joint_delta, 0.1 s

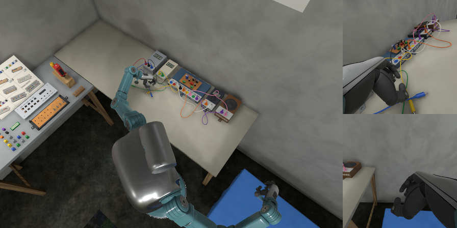R joints 38 48 0 96 72 -85 21, 521 -349 261, -1 50 -86, 100 2 0, 9, tips 17 30 107, 18 64 108, 6 43 74. L joints -17 53 49 66 89 -80 -44, 282 642 83, 2 -32 -95, -100 -2 -2, 9, tips 18 -30 106, 18 -64 108, 7 -44 74. Torso joints 374. Base. Camera 36 -300 1527, 17 41 -90, 89 -45 -3

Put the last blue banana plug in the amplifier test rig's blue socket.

Rt500500500i500500500m500500500 L589525428304542450406501t500500500i500500500m500500500 B500500500
